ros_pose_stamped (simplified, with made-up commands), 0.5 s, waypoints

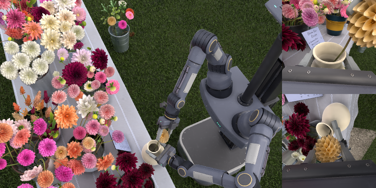R 522 24 259, 45 37 -81, -88 1 -48, 57. L 581 22 168, 42 -87 -25, -90 -44 0, 73. Camera 841 488 1608, -20 -48 -86, -91 41 -1
right_pose: {position: {x: 0.5220, y: 0.0244, z: 0.2586}, orientation: {x: -0.703, y: 0.643, z: -0.044, w: 0.302}}
right_gripper: {position: 0.0567}
left_pose: {position: {x: 0.5810, y: 0.0220, z: 0.1681}, orientation: {x: 0.670, y: -0.417, z: 0.520, w: 0.327}}
left_gripper: {position: 0.0726}

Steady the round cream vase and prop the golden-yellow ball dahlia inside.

right_pose: {position: {x: 0.5228, y: 0.0246, z: 0.2456}, orientation: {x: -0.704, y: 0.637, z: -0.048, w: 0.310}}
right_gripper: {position: 0.0837}
left_pose: {position: {x: 0.5814, y: 0.0219, z: 0.1682}, orientation: {x: 0.670, y: -0.417, z: 0.520, w: 0.327}}
left_gripper: {position: 0.0696}
